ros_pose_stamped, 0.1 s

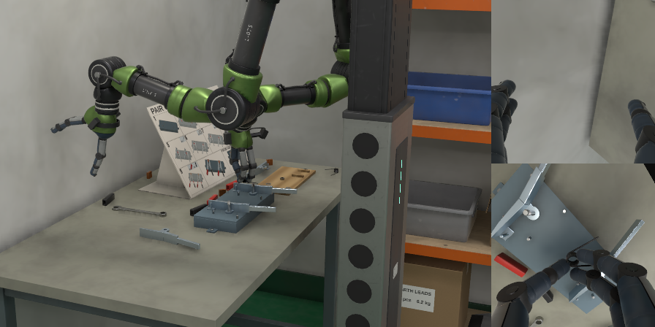R 272 -55 910, -8 0 -100, -80 60 7, 3, tips 0 -12 145, 12 12 146, -12 3 144. L 621 221 1022, 71 0 -71, -71 0 -71, 126, tips 0 75 145, 12 -74 147, -12 -74 147. Base. Camera -558 1832 1549, 38 -88 -28, -92 -40 0
right_pose: {position: {x: 0.2716, y: -0.0546, z: 0.9105}, orientation: {x: 0.447, y: -0.894, z: -0.020, w: 0.037}}
right_gripper: {position: 0.0028}
right_thumb: {thumb_x: 0.0000, thumb_y: -0.0123, thumb_z: 0.1448}
right_index: {index_x: 0.0115, index_y: 0.0124, index_z: 0.1464}
right_middle: {middle_x: -0.0115, middle_y: 0.0028, middle_z: 0.1438}
left_pose: {position: {x: 0.6213, y: 0.2211, z: 1.0220}, orientation: {x: -0.653, y: 0.654, z: -0.268, w: 0.271}}
left_gripper: {position: 0.1261}
left_thumb: {thumb_x: 0.0000, thumb_y: 0.0752, thumb_z: 0.1454}
left_index: {index_x: 0.0115, index_y: -0.0741, index_z: 0.1465}
left_middle: {middle_x: -0.0115, middle_y: -0.0741, middle_z: 0.1465}
base: {forward: 0.0000, left: 0.0000, turn_left: 0.000}

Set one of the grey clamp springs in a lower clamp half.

right_pose: {position: {x: 0.2752, y: 0.0171, z: 0.9065}, orientation: {x: 0.597, y: -0.801, z: -0.032, w: 0.026}}
right_gripper: {position: 0.0000}
right_thumb: {thumb_x: 0.0000, thumb_y: -0.0075, thumb_z: 0.1432}
right_index: {index_x: 0.0115, index_y: 0.0037, index_z: 0.1431}
right_middle: {middle_x: -0.0115, middle_y: 0.0027, middle_z: 0.1441}
left_pose: {position: {x: 0.6212, y: 0.2211, z: 1.0222}, orientation: {x: -0.653, y: 0.654, z: -0.268, w: 0.271}}
